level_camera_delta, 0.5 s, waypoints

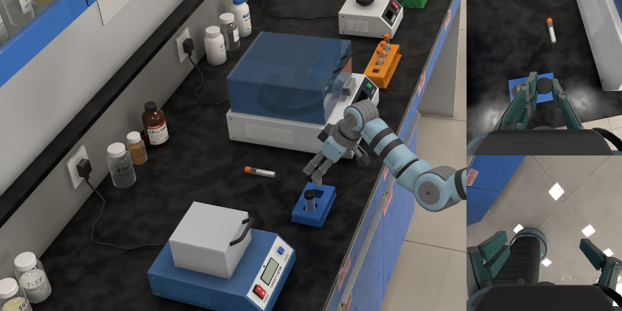R 721 1190 1755, 0 100 0, 93 0 37, 120. L 59 1221 1494, -45 84 30, 55 -1 84, 24. Camera 1329, -7 61 79, 99 12 0

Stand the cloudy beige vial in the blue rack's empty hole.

R500500500 L497512495500499500494
